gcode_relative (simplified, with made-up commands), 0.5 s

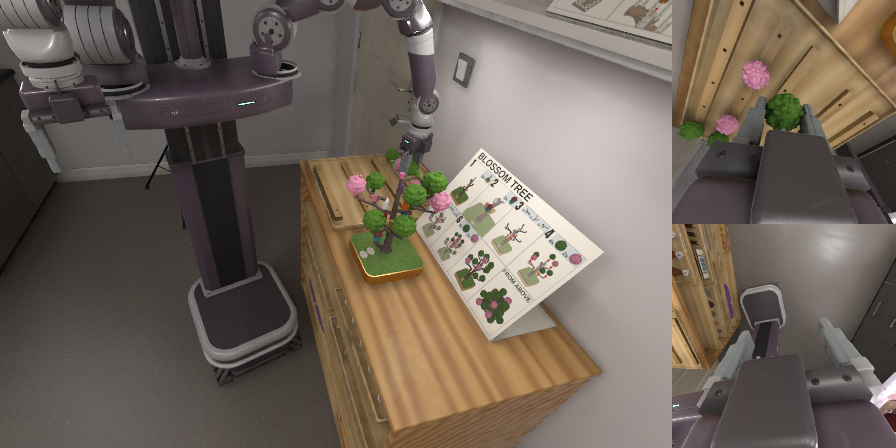R 324 -256 386, 0 0 -100, 0 -100 0, 94. L 271 550 132, -2 -1 -100, 18 -98 1, 49. Base. Camera 972 -174 701, -64 42 -65, 50 86 6

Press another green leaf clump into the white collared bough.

T1 G91 G1 X0.1 Y0.1 Z0.0
T2 G91 G1 X45.3 Y-83.7 Z77.7 A-1.5 B0.7 C0.9 S39.1
